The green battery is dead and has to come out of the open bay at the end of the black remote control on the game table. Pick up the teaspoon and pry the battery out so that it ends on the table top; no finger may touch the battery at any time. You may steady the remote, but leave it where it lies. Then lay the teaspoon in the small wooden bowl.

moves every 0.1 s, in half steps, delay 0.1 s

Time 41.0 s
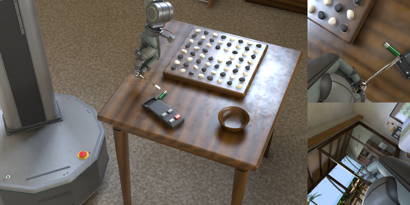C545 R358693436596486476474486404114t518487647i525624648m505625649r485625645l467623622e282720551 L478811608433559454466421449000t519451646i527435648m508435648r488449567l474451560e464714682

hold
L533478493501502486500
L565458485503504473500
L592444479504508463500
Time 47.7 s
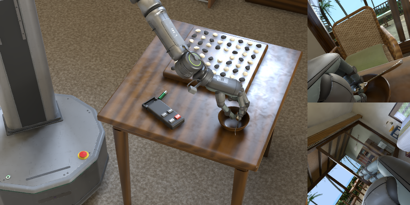C545 R358705436596486476474486404114t518487647i525624648m505625649r485625645l467623622e282732551 L566820559527594478405530511005t519455646i528432648m508432648r488449567l474451560e482731629

L500478500r500504505l500502504
L500470500r500501506l501502506
L498458501501500497500r500500505l501501505
L496436505r500499504
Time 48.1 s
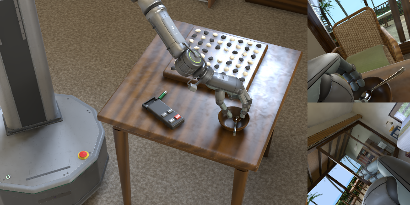C545 R358705436596486476474486404114t518487647i525624648m505625649r485625645l467623622e282732551 L566817558527594478405530511028t518467648i528421649m508421649r488453573l474453566e482731632

L492414507r500500502
L489398509r500500502l500500502
L487392510l500500501
L486392508
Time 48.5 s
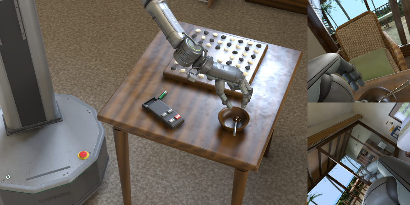C545 R358705436596486476474486404114t518487647i525624648m505625649r485625645l467623622e282732551 L566807559528594479406531511029t518468648i528421649m508421649r488452577l475454570e482730642

L487392510
L489392509
L489398509
L491426505
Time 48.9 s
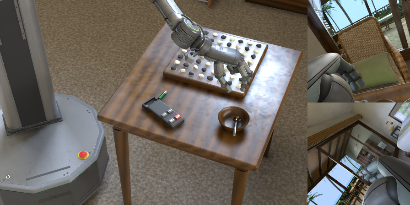C545 R358705436596486476474486404114t518487647i525624648m505625649r485625645l467623622e282732551 L564787561528594479406531511029t518468648i528421649m508421649r488452579l475454571e486727652

L495460503
hold
hold
hold
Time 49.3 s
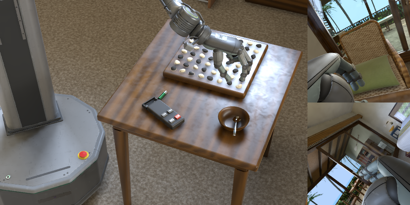C545 R358705436596486476474486404114t518487647i525624648m505625649r485625645l467623622e282732551 L562778561528594479406531511029t518468648i528421649m508421649r488452579l475454571e488725655

hold
hold
hold
hold
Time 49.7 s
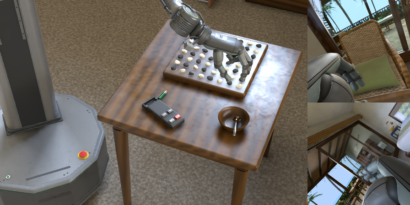C545 R358705436596486476474486404114t518487647i525624648m505625649r485625645l467623622e282732551 L563778561528594479406531511029t518468648i528421649m508421649r488452579l475454571e488725655

hold
hold
hold
hold
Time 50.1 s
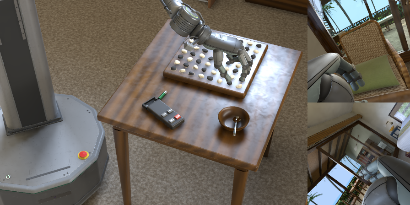C545 R358705436596486476474486404114t518487647i525624648m505625649r485625645l467623622e282732551 L563778561528594479406531511029t518468648i528421649m508421649r488452579l475454571e488725655

done
